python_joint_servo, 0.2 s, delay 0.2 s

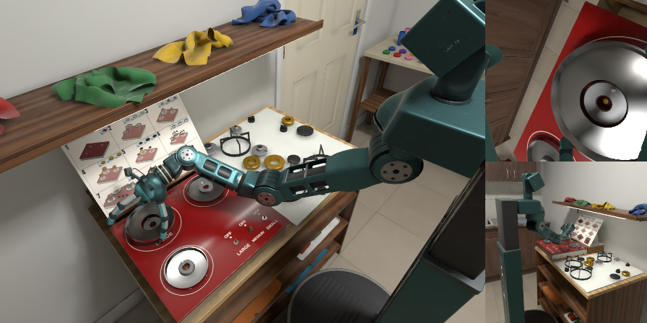R joints -28 52 61 65 -63 122, 586 460 133, 8 64 -76, -9 -76 -65, 148, tips 0 -81 151, 81 47 147, -81 47 147. Torso joints 544. Base. Camera -42 585 834, 55 -50 -67, -71 -70 -6
arm.servo_j([-0.493, 0.906, 1.059, 1.133, -1.092, 2.127])
arm.gripper.move(0.148)
arm.move_thumb(0.000, -0.081, 0.151)
arm.move_index(0.081, 0.047, 0.147)
arm.move_middle(-0.081, 0.047, 0.147)
torso.move(0.544)
base.move(0.000, 0.000, 0.000)

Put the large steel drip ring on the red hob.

arm.servo_j([-0.493, 0.892, 1.066, 1.135, -1.089, 2.121])
arm.gripper.move(0.147)
arm.move_index(0.063, 0.036, 0.154)
arm.move_middle(-0.063, 0.036, 0.154)
